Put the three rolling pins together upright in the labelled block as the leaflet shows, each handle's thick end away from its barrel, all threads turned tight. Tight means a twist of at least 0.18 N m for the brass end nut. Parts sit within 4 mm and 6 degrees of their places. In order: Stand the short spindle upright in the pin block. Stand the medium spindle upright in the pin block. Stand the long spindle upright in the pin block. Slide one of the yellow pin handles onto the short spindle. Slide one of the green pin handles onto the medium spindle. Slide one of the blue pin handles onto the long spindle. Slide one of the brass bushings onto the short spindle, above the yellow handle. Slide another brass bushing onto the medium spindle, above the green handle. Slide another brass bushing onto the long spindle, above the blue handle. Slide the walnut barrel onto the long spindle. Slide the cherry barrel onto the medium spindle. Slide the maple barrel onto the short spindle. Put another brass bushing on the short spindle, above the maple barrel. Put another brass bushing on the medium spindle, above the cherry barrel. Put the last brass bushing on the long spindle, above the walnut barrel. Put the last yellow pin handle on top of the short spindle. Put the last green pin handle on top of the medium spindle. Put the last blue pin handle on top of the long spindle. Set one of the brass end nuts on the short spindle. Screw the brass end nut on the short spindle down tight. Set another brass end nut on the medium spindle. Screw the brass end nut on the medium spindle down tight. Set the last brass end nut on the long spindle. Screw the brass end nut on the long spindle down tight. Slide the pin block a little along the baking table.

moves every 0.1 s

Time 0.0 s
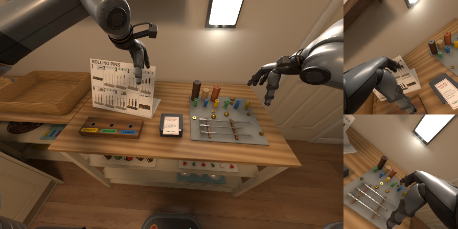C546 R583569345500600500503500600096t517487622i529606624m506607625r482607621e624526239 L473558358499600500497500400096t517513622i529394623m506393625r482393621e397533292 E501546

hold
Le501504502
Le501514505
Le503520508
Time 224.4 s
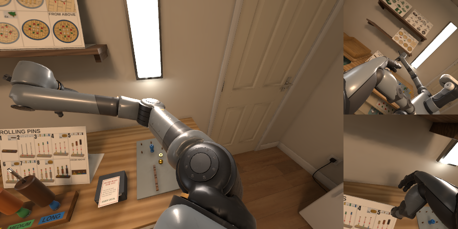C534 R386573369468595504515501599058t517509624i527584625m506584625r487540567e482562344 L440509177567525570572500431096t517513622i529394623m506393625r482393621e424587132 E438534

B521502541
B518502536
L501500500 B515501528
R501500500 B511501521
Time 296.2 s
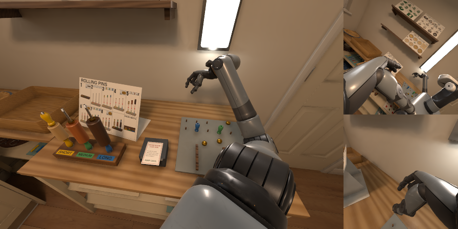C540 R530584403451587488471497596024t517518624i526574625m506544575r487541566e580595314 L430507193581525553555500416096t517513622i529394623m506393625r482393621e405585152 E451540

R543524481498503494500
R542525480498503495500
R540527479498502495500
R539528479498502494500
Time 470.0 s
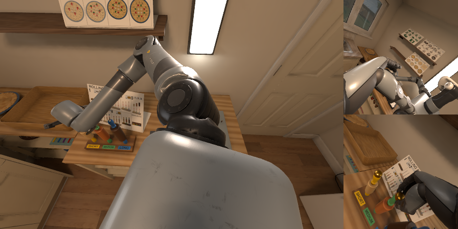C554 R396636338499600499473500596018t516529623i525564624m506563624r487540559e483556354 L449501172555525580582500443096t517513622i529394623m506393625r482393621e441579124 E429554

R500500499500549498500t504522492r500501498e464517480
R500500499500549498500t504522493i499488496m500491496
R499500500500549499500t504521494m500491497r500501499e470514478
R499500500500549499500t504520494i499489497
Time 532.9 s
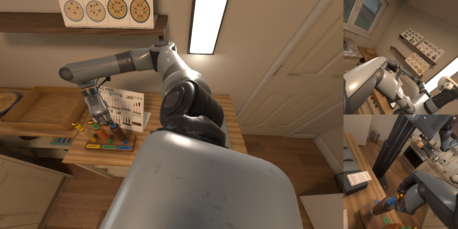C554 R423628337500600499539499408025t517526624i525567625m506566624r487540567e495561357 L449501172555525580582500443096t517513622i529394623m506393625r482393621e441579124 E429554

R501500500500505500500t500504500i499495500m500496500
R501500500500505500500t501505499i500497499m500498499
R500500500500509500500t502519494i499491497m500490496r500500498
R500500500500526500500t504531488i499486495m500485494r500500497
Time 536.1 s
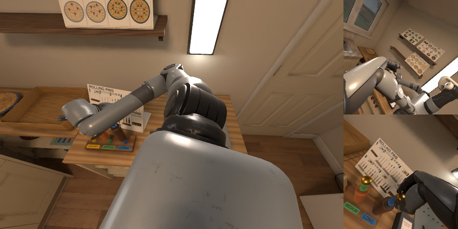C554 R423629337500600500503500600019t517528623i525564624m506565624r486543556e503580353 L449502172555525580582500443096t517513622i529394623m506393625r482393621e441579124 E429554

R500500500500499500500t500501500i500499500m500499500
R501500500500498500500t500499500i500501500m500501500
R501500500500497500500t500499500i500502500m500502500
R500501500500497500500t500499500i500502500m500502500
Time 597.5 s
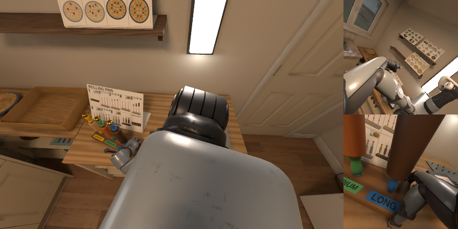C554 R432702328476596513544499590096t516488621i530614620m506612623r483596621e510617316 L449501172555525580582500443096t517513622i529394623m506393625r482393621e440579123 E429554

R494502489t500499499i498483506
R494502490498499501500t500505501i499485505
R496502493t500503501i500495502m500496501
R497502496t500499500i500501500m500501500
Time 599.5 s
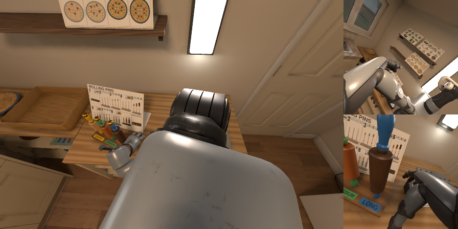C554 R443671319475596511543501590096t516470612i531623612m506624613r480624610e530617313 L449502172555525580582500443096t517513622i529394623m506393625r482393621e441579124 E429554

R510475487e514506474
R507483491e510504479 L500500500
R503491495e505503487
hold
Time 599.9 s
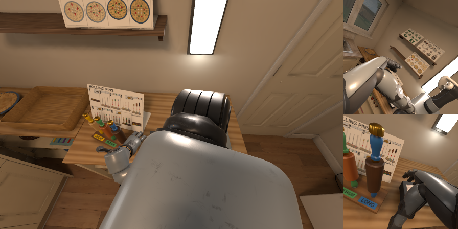C554 R446662314475596511543500590096t516470612i531623612m506624613r480624610e534619304 L449502172555525580582500443096t517513622i529394623m506393625r482393621e441579124 E429554

R500500500
hold
hold
hold
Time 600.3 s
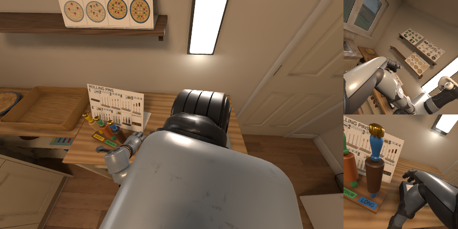C554 R446662314475596512543500590096t516470612i531623612m506624613r480624610e534619304 L449501172555525580582500443096t517513622i529394623m506393625r482393621e441579124 E429554

hold
hold
hold
hold
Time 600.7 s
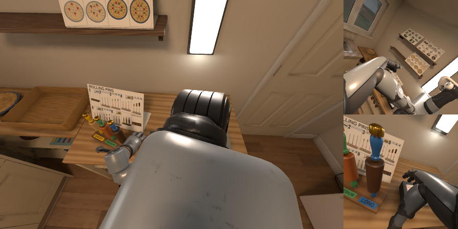C554 R446662314475596512543500590096t516470612i531623612m506624613r480624610e534619304 L449501172555525580582500443096t517513622i529394623m506393625r482393621e441579124 E429554

hold
hold
hold
hold
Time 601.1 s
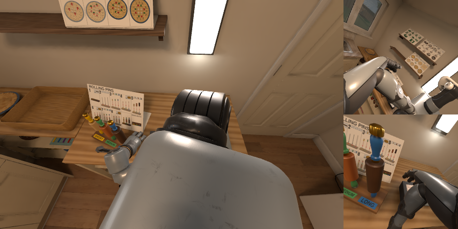C554 R446662314475596512543500590096t516470612i531623612m506624613r480624610e534619304 L449501172555525580582500443096t517513622i529394623m506393625r482393621e441579124 E429554

done
